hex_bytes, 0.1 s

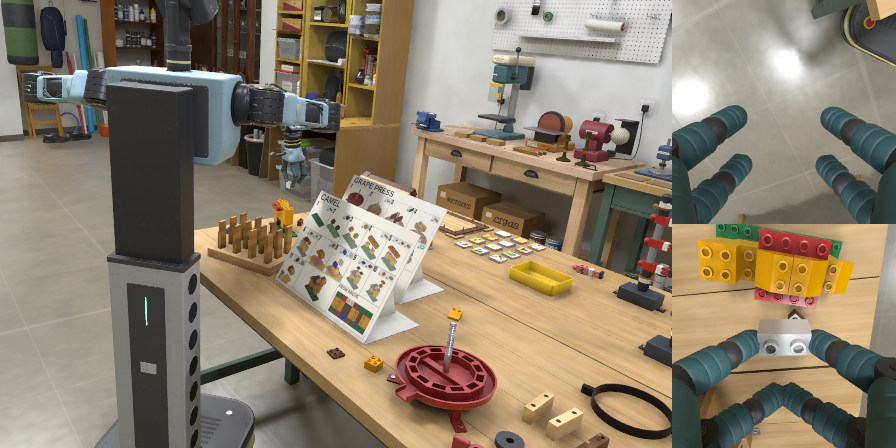R -113 540 2001, 10 99 5, -54 1 84, 24, tips 19 -20 130, 19 21 131, -19 4 125, -19 -6 125. L -682 501 1947, 0 100 0, 21 0 -98, 45, tips 18 30 131, 19 -31 131, -19 -30 131, -19 30 131. Base. Camera 1501, 2 33 94, 100 -7 0

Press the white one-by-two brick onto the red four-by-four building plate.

812800842818804824EA68008008008008008008008008008008008007FD7FC802800800800989800800800800800800800800800800800800800800800
